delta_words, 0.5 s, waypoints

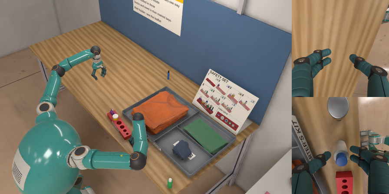R -59 1420 1102, -2 100 0, -85 -2 -52, 43, tips 0 -30 145, 12 30 146, -12 30 146. L -366 1308 1655, -1 100 0, -69 0 -72, 42, tips 0 30 146, 12 -29 147, -12 -29 147. Base. Camera 1488, -1 68 74, 100 1 0

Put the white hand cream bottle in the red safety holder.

R down 2 tipaway 0 close 10t500504500i500496499m500496500 L right 0 close 1t500499500i500500500m500500500 B500500500
